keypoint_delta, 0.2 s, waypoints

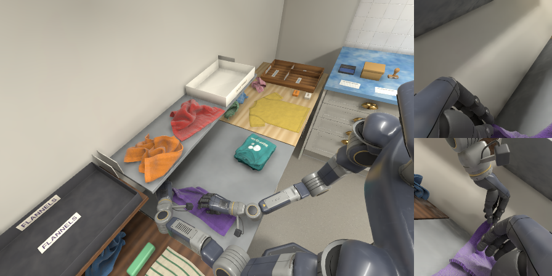R -89 933 444, -67 71 22, -68 -70 21, 36, tips 15 21 125, 21 72 125, 4 73 125, -12 73 121, -28 75 109. L -254 871 531, -12 82 56, 17 57 -80, 0, tips 14 -41 125, 22 -53 126, 4 -53 125, -13 -47 122, -28 -49 110. Base. Camera 978, -6 71 70, 100 8 0

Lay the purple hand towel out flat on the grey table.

R496504498500503499495496501t500500500i500500500m500500500r500500500l500500500 L500500500t502491497i499506497m501502499r500500500l500500500 B500500500
